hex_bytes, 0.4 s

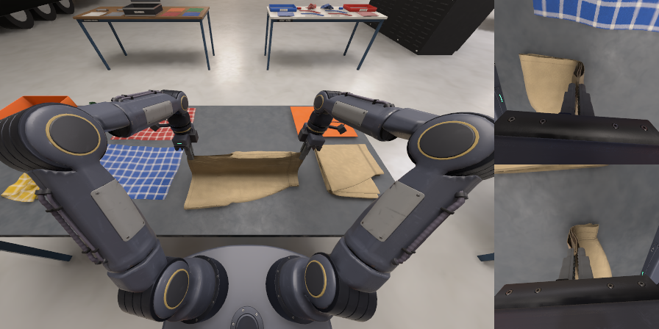R 223 506 439, -14 98 -12, 0 -13 -99, 5. L -227 505 436, 0 99 -12, 0 12 99, 4. Base. Head 0 52. Camera 1459, 0 79 61, 100 0 0

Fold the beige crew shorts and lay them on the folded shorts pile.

82963C931740800813FFF7FD9C69368CA803803F2B800800800800800
